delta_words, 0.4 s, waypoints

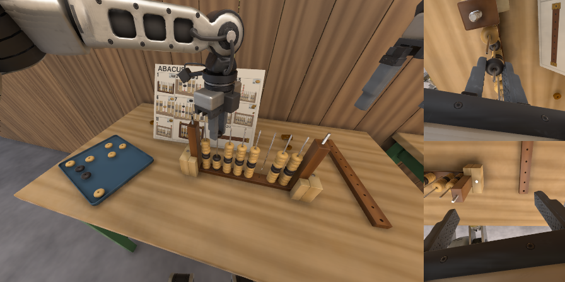R 337 115 239, 0 100 0, 100 0 -2, 110. L 16 229 300, 0 100 0, 63 0 77, 24. Base. Head 1 41. Camera 400, 0 66 76, 100 0 0

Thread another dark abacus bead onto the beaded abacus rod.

R right 0 L down 4 tipaway 0 open 15 B500500500 E500499
